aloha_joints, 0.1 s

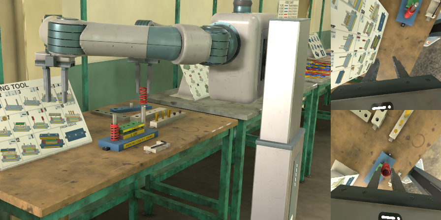R joints 84 29 -79 120 -91 99 -16, 493 -87 206, 0 0 -100, -96 -29 0, 34. L joints 96 51 -92 100 94 -92 -25, 614 323 229, 0 0 -100, -96 -28 0, 49. Torso joints 735. Base. Camera -403 1490 579, 43 -87 -24, -89 -45 3
[1.669, 0.894, -1.604, 1.745, 1.633, -1.603, -0.431, 0.38, 1.461, 0.512, -1.386, 2.100, -1.591, 1.730, -0.286, 0.26, 0.735, 0.000, 0.000, 0.000]

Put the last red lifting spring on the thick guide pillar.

[1.669, 0.894, -1.604, 1.745, 1.633, -1.603, -0.431, 0.38, 1.441, 0.514, -1.398, 2.101, -1.617, 1.719, -0.290, 0.00, 0.735, 0.000, 0.000, 0.000]
